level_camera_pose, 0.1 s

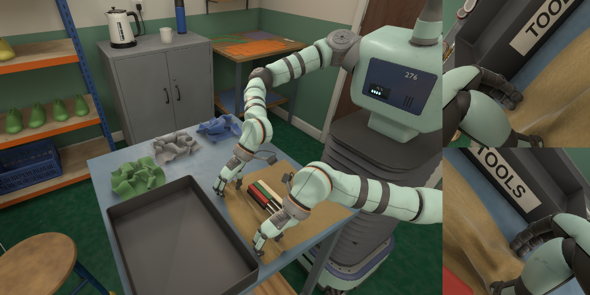R 21 564 525, 0 100 0, -85 0 -52, 43, tips 13 11 104, 17 67 105, 4 67 105. L 112 564 346, -1 100 -1, 85 1 52, 44, tips 12 -10 104, 18 -67 105, 4 -66 105. Base. Camera 576, -1 60 80, 100 1 0
R505641381500600500415500448043t500500500i500500500m500500500 L528641336499600499585501552044t500500500i500500500m500500500 B500500500

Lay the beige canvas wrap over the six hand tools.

R506642382500600500415500448038t500502500i500497500m499498500 L528642337500600499585501552036t500495500i500504500m500503500
